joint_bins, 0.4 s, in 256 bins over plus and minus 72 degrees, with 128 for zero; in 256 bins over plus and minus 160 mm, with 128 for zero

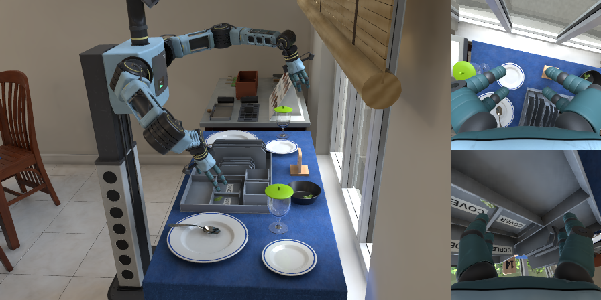R joints 61 53 -114 127 -152 46 148, 300 -82 833, 20 38 -90, -66 73 16, 112, tips 19 -66 131, 19 66 131, -19 66 131, -19 -66 131. L joints 100 34 -101 63 -93 73 -48, 668 258 1095, 34 7 -94, 20 -98 0, 54, tips 19 35 118, 19 -35 118, -19 -35 118, -19 35 118. Torso joints 782. Base. Camera 523 -1453 1591, -11 90 -42, 99 10 -4

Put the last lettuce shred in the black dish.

117 126 135 121 125 126 124 255 128 128 128 128 128 128 128 128 128 128 128 128 128 128 128 128 128 128 128 124 128 128 128 128 128 128 128 128 128 128 128 128 128 128 128 128
